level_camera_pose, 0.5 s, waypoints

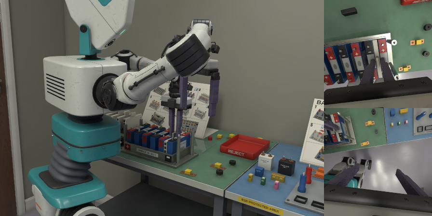R 125 270 1105, 0 100 0, 61 0 -79, 128. L 69 461 1410, 0 100 0, 82 0 -58, 22. Base. Camera 1399, 1 24 97, 100 -3 0
R531568526500600500561500421128 L517615602500600500582500442022 B500500500

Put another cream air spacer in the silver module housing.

L515602607500600500582500442025
